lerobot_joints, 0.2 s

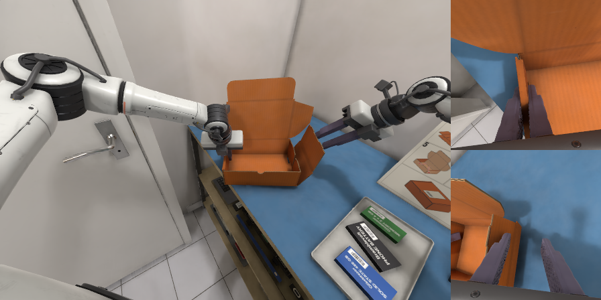R joints 97 37 -102 64 -58 57 14, 661 -166 982, 29 51 -81, 16 -86 -48, 50. L joints 102 28 -119 91 -104 55 82, 601 145 880, 42 -1 -91, 18 -98 10, 9. Torso joints 357. Base. Camera 150 23 1333, 72 21 -67, 28 -96 0
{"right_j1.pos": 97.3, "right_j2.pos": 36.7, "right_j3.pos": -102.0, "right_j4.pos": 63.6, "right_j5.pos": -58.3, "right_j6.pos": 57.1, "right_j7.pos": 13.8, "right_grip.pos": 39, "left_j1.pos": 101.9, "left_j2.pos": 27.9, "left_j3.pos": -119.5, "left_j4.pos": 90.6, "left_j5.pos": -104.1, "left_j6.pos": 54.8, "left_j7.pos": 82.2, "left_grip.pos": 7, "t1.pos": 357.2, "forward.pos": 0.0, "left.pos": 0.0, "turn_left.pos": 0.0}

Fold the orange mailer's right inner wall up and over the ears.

{"right_j1.pos": 94.3, "right_j2.pos": 36.6, "right_j3.pos": -101.1, "right_j4.pos": 66.5, "right_j5.pos": -57.8, "right_j6.pos": 52.1, "right_j7.pos": 15.6, "right_grip.pos": 39, "left_j1.pos": 101.8, "left_j2.pos": 25.1, "left_j3.pos": -119.8, "left_j4.pos": 88.6, "left_j5.pos": -103.3, "left_j6.pos": 57.2, "left_j7.pos": 81.7, "left_grip.pos": 0, "t1.pos": 357.0, "forward.pos": 0.0, "left.pos": 0.0, "turn_left.pos": 0.0}
